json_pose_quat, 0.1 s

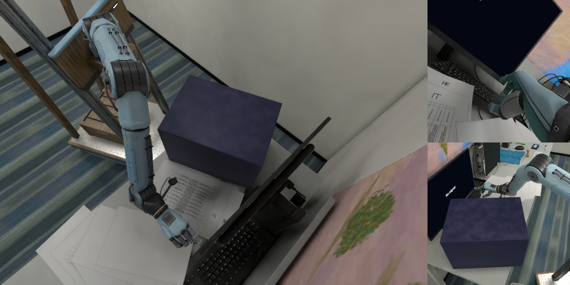R 798 -653 80, 60 -28 -75, 68 -31 66, 34, tips 21 25 125, 21 105 124, 5 45 116, -11 44 112, -23 46 102. Camera 878 -707 946, -13 45 -89, 95 30 2
{"arm": {"position": [0.798, -0.653, 0.080], "rotation": [0.300, 0.786, 0.507, 0.187], "gripper": 0.034, "thumb": [0.021, 0.025, 0.125], "index": [0.021, 0.105, 0.124], "middle": [0.005, 0.045, 0.116], "ring": [-0.011, 0.044, 0.112], "little": [-0.023, 0.046, 0.102]}}

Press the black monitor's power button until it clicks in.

{"arm": {"position": [0.799, -0.654, 0.079], "rotation": [0.299, 0.787, 0.507, 0.186], "gripper": 0.035, "thumb": [0.020, 0.025, 0.124], "index": [0.021, 0.106, 0.124], "ring": [-0.011, 0.043, 0.112], "little": [-0.022, 0.047, 0.103]}}
